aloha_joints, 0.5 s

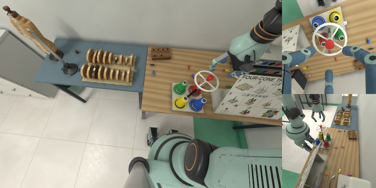R joints 16 -9 116 2 64 -58, 324 -87 371, 0 0 -100, 75 66 0, 60, tips 0 -38 147, 33 19 147, -33 19 146. Torso joints 267. Base. Camera 29 216 740, 36 4 -93, 11 -99 0
[0.274, -0.153, 2.025, 0.043, 1.125, -1.014, 0.42, 0.000, -0.038, 0.147, 0.033, 0.019, 0.147, -0.033, 0.019, 0.146, 0.267, 0.000, 0.000, 0.000]

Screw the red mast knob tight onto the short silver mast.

done
